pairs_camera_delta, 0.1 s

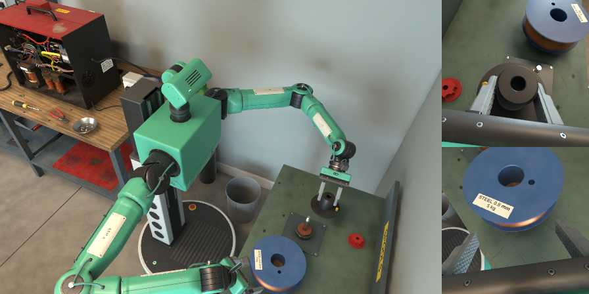R 95 435 1101, 59 24 77, 54 59 -60, 110. L 414 206 1256, -29 96 2, -92 -28 28, 50. Base. Camera 1204, 0 -71 -70

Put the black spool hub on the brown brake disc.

R: position x=+0 y=+0 z=+0 | L: position x=-5 y=+2 z=-2 grip=-10 | base forward=+0 left=+0 turn_left=+0.0
